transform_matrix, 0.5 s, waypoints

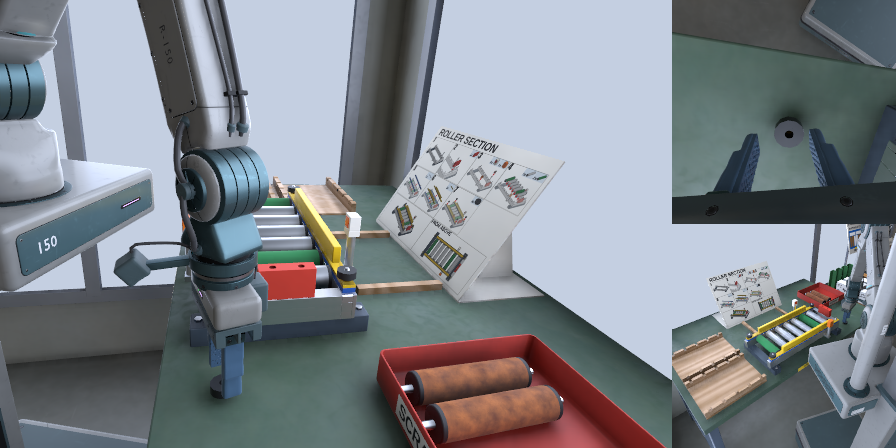R 458 -165 32, 0 0 -100, -59 81 0, 46. Base. Camera 601 -544 367, -7 94 -34, 99 11 9
matrix: -0.810 -0.586 0.003 0.458 -0.586 0.810 0.000 -0.165 -0.002 -0.002 -1.000 0.032; gripper: 0.046
base: 0.000 0.000 0.000

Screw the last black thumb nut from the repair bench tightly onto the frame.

matrix: -0.812 -0.584 0.003 0.454 -0.584 0.812 -0.001 -0.161 -0.002 -0.002 -1.000 0.009
